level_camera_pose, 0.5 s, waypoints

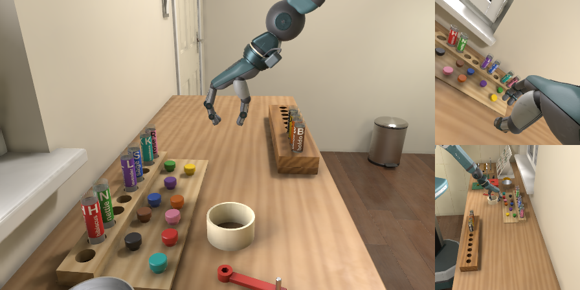R 21 231 701, 0 100 0, -96 0 29, 39, tips 15 20 124, 24 74 125, 6 74 125. Base. Camera 394, -1 39 92, 100 1 0
R505558425500600500404500529039t500500500i500500500m500500500 B500500500

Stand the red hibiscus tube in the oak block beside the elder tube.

R469559388500600500400500502039m500501500
